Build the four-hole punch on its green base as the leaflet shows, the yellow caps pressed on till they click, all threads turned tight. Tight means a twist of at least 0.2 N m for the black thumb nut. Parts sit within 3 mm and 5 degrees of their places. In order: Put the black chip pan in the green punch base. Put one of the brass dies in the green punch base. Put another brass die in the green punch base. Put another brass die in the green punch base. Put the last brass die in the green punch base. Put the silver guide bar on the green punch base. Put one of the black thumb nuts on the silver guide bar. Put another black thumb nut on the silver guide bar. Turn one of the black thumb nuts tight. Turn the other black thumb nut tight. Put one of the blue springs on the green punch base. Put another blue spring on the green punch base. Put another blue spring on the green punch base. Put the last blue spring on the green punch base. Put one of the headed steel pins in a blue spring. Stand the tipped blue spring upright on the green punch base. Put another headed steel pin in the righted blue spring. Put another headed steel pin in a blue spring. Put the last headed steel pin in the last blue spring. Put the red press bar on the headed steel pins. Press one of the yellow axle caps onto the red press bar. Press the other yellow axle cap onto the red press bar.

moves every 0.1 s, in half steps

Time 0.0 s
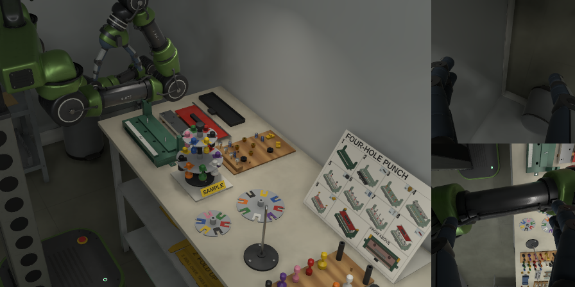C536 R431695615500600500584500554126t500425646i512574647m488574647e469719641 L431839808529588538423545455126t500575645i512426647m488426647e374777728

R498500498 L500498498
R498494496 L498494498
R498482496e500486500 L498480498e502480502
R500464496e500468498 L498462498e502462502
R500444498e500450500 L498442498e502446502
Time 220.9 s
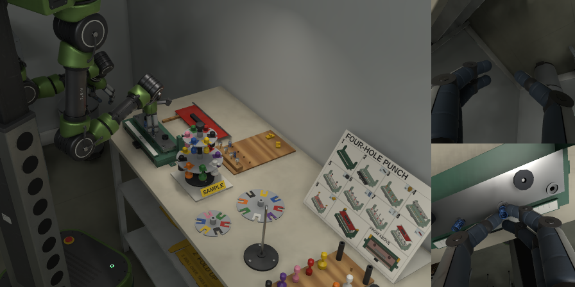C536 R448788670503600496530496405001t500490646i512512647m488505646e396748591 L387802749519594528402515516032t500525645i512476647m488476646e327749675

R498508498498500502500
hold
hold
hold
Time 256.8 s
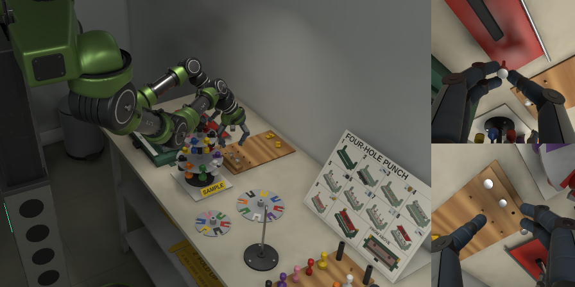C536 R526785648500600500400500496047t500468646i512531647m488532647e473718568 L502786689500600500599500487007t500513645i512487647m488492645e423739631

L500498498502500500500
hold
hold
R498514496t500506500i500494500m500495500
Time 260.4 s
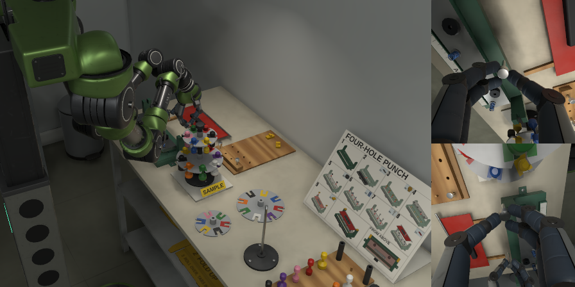C536 R482765651497600496414495449006t500489645i512515648m488509645e454729562 L462777688496600497600504505007t500514645i512487646m488492645e403747619

R363544516502446502500 L370488481508500501500
R389562518498458500500 L384496484
R417564513496472500500 L407502488504502502500
R450548506496484500500 L439504491
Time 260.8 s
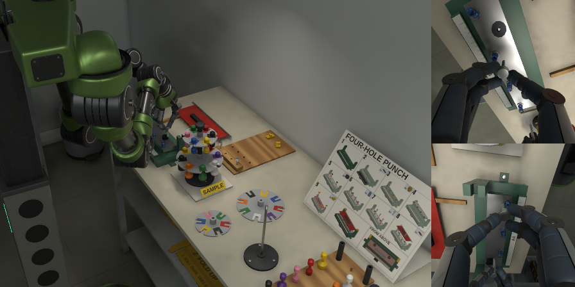C536 R464773654498600494430495429006t500489645i512515648m488509645e447732560 L443776686496600501600503505007t500514645i512487646m488492645e396749610

hold
R490510499
hold
hold
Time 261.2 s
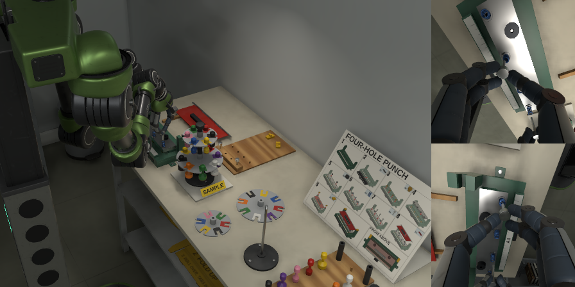C536 R460777655498600493432494427006t500489645i512515648m488509645e446732560 L439776686496600502600504504007t500514645i512487646m488492645e395749608

hold
R500500500t500505498i500490496 L502500500498500500500
R500502500 L504504500
R500504500 L504506500
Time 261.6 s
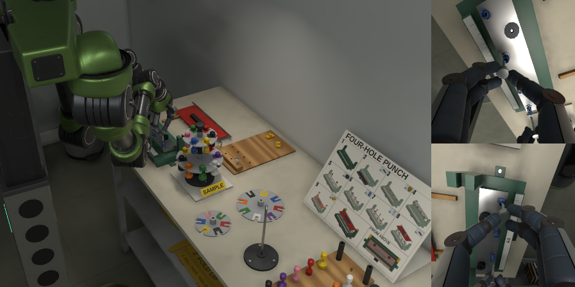C536 R460777655498600493432494427006t500489645i512515647m488509645e446731560 L439777686495600501600505504007t500514645i512487646m488492645e395749609

R500506500 L502506500
R498508498 L502506498
R498510498 L500510498
R498516496 L500516496
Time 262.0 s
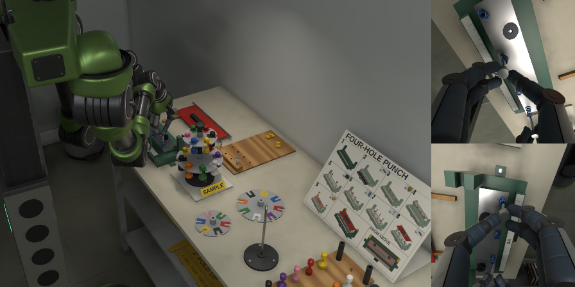C536 R460778655498600493432494427006t500489645i512514647m488509645e446731560 L440778686495600501600505504007t500514645i512487646m488492645e395749609

R500522496 L498522496
R500526498 L498526496
R500528498 L498528498
R500524498 L500526498
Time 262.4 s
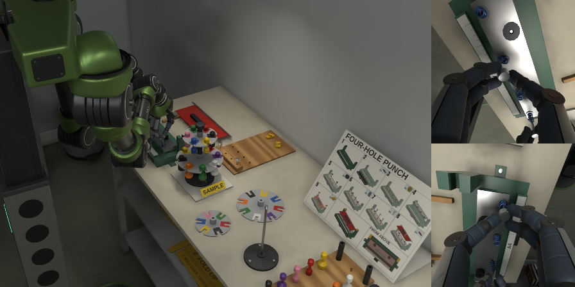C536 R460782655498600493432494427006t500489645i512514647m488509645e446732560 L440782686495600501600505504005t500513644i512490646m488492645e394749608

R500518498 L500520498
R500516496 L500518498
R500518496 L500518496
R500518498 L500516496t500498500i500502500m500499501
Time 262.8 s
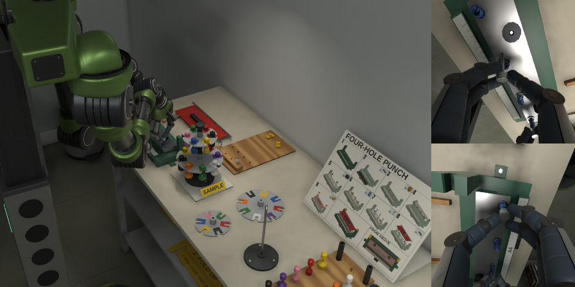C536 R460786655498600493432494427006t500489645i512514647m488509645e446732559 L440786686495600501600505504005t500513644i512490645m488492645e394750607

R500514498 L500514496t500499500i500501500m500498501
R498508498 Lt500498500m500499500
L500504498m500501499
Lt500497499i500503499m500501500
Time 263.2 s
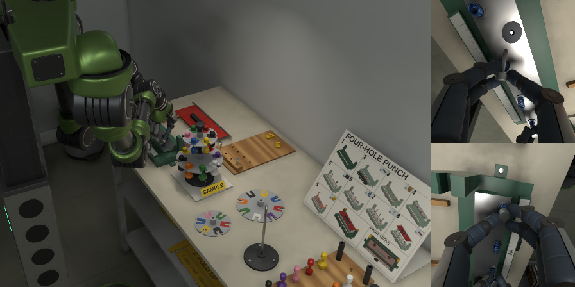C536 R460787655498600493432494427006t500489645i512514647m488509645e446732559 L440787686495600501600505504006t500513645i512489646m488490645e394750606

Li500504499
Lt500497499m500501500
Lm500502499
hold
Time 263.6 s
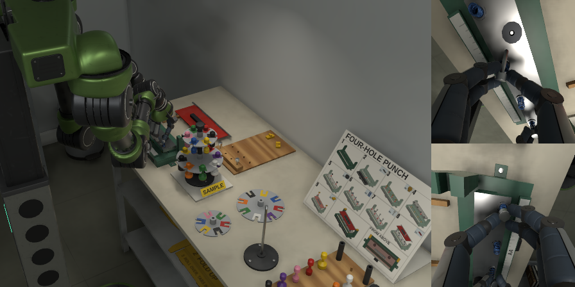C536 R460787655498600493432494427006t500489645i512514647m488509645e446732559 L440787686495600501600505504005t500512645i512489646m488491645e394750607

Li500505498
L500498496t500497499
R502498496
L502498496
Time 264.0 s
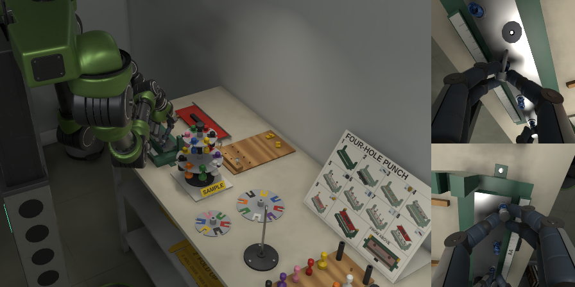C536 R460787655498600493432494427006t500489645i512514647m488509645e446732559 L440787686495600501600505504005t500512645i512490646m488491645e394750606

Lm500502500
hold
hold
Lt500496499m500502499
